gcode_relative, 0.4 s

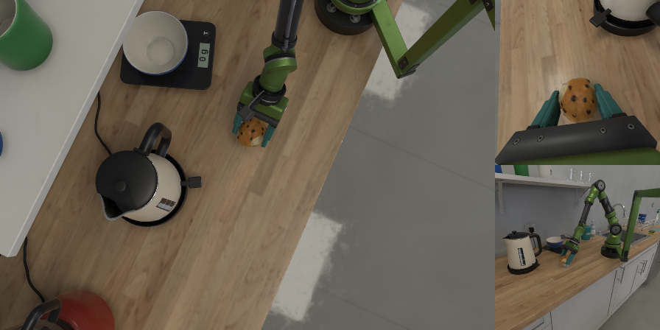R 346 230 48, 41 39 -83, 69 -72 0, 63. Camera 429 404 1081, -5 -10 -99, -93 36 1

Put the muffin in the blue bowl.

G91 G1 X39.0 Y-38.5 Z46.4 A-0.1 B0.0 C-5.0 S62.0
